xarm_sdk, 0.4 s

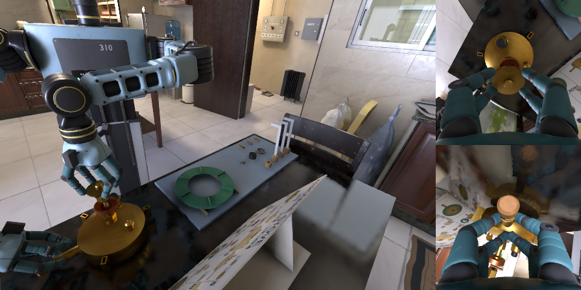R 494 -131 818, -5 78 -63, -88 -33 -34, 14, tips 18 -16 130, 19 14 130, -19 5 130, -19 -5 130. L 463 -24 965, -1 0 -100, 50 86 0, 40, tips 19 28 131, 19 -28 131, -19 -27 131, -19 27 131. Base. Camera 892 77 1302, -78 37 -51, 40 92 5
right.set_servo_cartesian([494.2, -131.4, 818.2, -151.6, 44.5, -48.5])
right.set_gripper_position(110)
right.move_thumb(18.2, -16.2, 130.4)
right.move_index(18.6, 14.5, 130.3)
right.move_middle(-18.6, 5.0, 129.9)
right.move_ring(-18.6, -5.3, 129.9)
left.set_servo_cartesian([462.9, -24.1, 964.6, 179.9, -0.4, 149.8])
left.set_gripper_position(305)
left.move_thumb(18.9, 28.1, 130.7)
left.move_index(18.6, -28.2, 130.9)
left.move_middle(-18.6, -27.0, 130.5)
left.move_ring(-18.6, 27.2, 130.7)
base.move(0.0, 0.0, 0.0)

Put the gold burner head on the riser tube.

right.set_servo_cartesian([494.1, -132.1, 818.3, -151.7, 44.5, -48.5])
right.set_gripper_position(0)
right.move_thumb(18.0, -3.2, 125.3)
right.move_index(19.6, -6.5, 120.3)
right.move_middle(-18.6, -16.0, 117.9)
right.move_ring(-18.6, 14.9, 118.5)
left.set_servo_cartesian([463.3, -22.5, 963.7, 180.0, -0.2, 149.8])
left.set_gripper_position(191)
left.move_thumb(18.7, 22.0, 129.6)
left.move_index(18.6, -18.0, 128.9)
left.move_middle(-18.6, -18.5, 128.9)
left.move_ring(-18.6, 18.4, 129.0)
base.move(-0.1, -0.1, 0.0)
